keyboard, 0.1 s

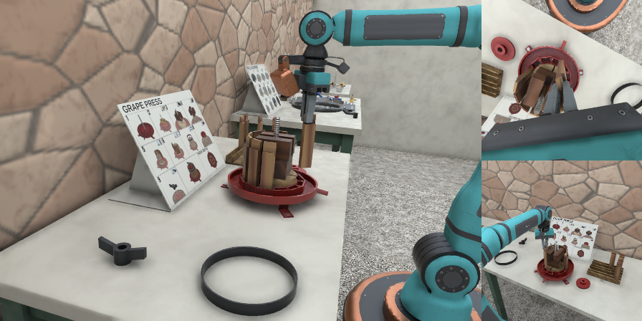R 188 170 956, 1 100 1, 34 1 -94, 8. Base. Camera 418, 2 30 95, 100 -5 0

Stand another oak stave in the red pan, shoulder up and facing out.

> a15 f10 s11 e2 x8
